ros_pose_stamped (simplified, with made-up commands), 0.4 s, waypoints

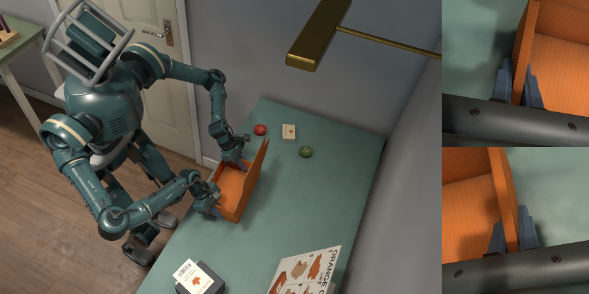R 520 -69 825, 52 4 -85, 6 -100 -1, 9. L 510 161 837, 54 2 -84, 7 -100 1, 10. Base. Camera 867 -660 2061, -31 55 -78, 89 46 -3
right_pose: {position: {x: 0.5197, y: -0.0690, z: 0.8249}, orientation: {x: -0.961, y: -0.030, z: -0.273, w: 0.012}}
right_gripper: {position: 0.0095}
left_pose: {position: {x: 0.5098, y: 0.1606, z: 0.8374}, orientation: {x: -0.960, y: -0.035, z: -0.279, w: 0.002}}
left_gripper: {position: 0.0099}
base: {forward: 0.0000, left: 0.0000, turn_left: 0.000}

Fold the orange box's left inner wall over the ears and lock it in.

right_pose: {position: {x: 0.5189, y: -0.0690, z: 0.8130}, orientation: {x: -0.960, y: -0.032, z: -0.278, w: 0.014}}
right_gripper: {position: 0.0084}
left_pose: {position: {x: 0.5112, y: 0.1611, z: 0.8333}, orientation: {x: -0.960, y: -0.033, z: -0.277, w: 0.009}}
left_gripper: {position: 0.0044}
base: {forward: 0.0001, left: 0.0001, turn_left: 0.000}
